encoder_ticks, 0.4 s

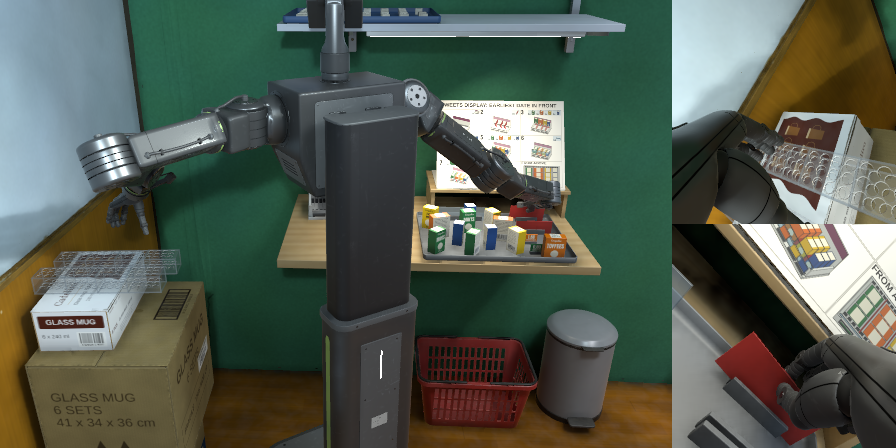R joints -27 43 58 36 115 -42 -93, 148 -782 37, 27 -26 -93, 81 -46 36, 0, tips 16 52 96, 17 61 105, 5 37 63, -9 34 55, -18 32 50. L joints 94 109 -122 134 32 -54 72, 341 428 182, 0 0 -100, -90 -43 0, 81, tips 13 10 103, 18 -89 104, 3 -90 105, -11 -90 102, -24 -88 86. Torso joints 841. Base. Camera -1145 663 802, 80 -45 -40, -49 -87 0
1741,2539,2708,2459,3361,1576,995,0,16,52,96,17,61,105,5,37,63,-9,34,55,-18,32,50,3121,3284,663,3573,2412,1431,2868,81,13,10,103,18,-89,104,3,-90,105,-11,-90,102,-24,-88,86,841,0,0,2048

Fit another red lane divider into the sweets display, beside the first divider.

1483,2504,2733,2805,3333,1672,1280,0,16,58,92,18,60,105,6,37,63,-9,34,55,-18,32,50,3121,3284,664,3573,2413,1431,2867,81,13,10,103,18,-89,104,3,-90,105,-11,-90,102,-24,-88,86,841,0,0,2048
